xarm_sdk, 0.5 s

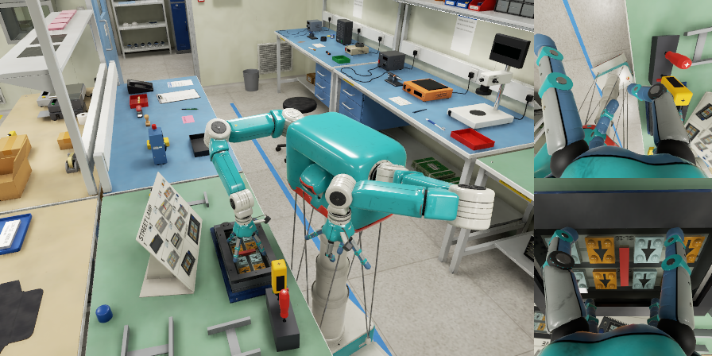R 385 -61 79, -2 0 -100, 87 50 -2, 126, tips 0 -76 120, 76 0 123, 0 78 122, -79 0 121. L 302 337 311, -1 0 -100, 94 34 -1, 22, tips 0 18 123, 95 0 110, 0 -18 124, -96 0 108. Base. Camera 871 940 1071, -43 -73 -53, -86 52 -3
right.set_servo_cartesian([385.3, -60.6, 78.6, -179.0, -0.8, 119.9])
right.set_gripper_position(850)
right.move_thumb(0.0, -76.0, 119.7)
right.move_index(76.0, 0.0, 122.8)
right.move_middle(0.0, 78.4, 121.6)
right.move_ring(-79.3, 0.0, 121.1)
left.set_servo_cartesian([302.1, 337.4, 310.6, -179.3, -0.2, 110.0])
left.set_gripper_position(149)
left.move_thumb(0.0, 17.5, 123.3)
left.move_index(94.7, 0.0, 109.9)
left.move_middle(0.0, -17.9, 123.6)
left.move_ring(-96.4, 0.0, 108.4)
base.move(0.0, 0.0, 0.0)

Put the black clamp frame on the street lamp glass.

right.set_servo_cartesian([385.6, -60.5, 73.2, -179.0, -0.8, 119.9])
right.set_gripper_position(848)
right.move_thumb(0.0, -101.0, 102.4)
right.move_index(96.1, 0.0, 101.1)
right.move_middle(0.0, 95.3, 101.6)
right.move_ring(-95.3, 0.0, 101.1)
left.set_servo_cartesian([301.8, 337.4, 310.7, -179.4, -0.2, 110.0])
left.set_gripper_position(151)
left.move_thumb(0.0, 16.8, 123.3)
left.move_index(96.8, 0.0, 107.9)
left.move_middle(0.0, -18.0, 123.7)
left.move_ring(-95.9, 0.0, 108.9)
base.move(-0.1, 0.0, 0.0)
